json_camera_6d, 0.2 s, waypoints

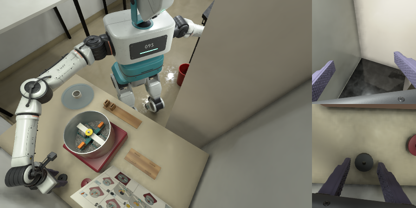R -469 363 707, -8 49 87, 78 57 -24, 58. L 426 -235 737, -12 99 3, -99 -11 -10, 128. Base. Camera 1627, 8 -49 -87
{"right": {"position": [-0.469, 0.363, 0.707], "rotation": [0.617, -0.661, 0.427, 0.783, 0.572, -0.245], "gripper": 0.058}, "left": {"position": [0.426, -0.235, 0.737], "rotation": [0.092, 0.039, -0.995, -0.989, -0.112, -0.096], "gripper": 0.128}, "base": [0.000, 0.000, 0.000]}

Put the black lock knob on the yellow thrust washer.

{"right": {"position": [-0.470, 0.370, 0.721], "rotation": [0.617, -0.660, 0.428, 0.782, 0.572, -0.247], "gripper": 0.058}, "left": {"position": [0.426, -0.235, 0.737], "rotation": [0.092, 0.039, -0.995, -0.989, -0.112, -0.096], "gripper": 0.128}, "base": [0.000, 0.000, 0.000]}
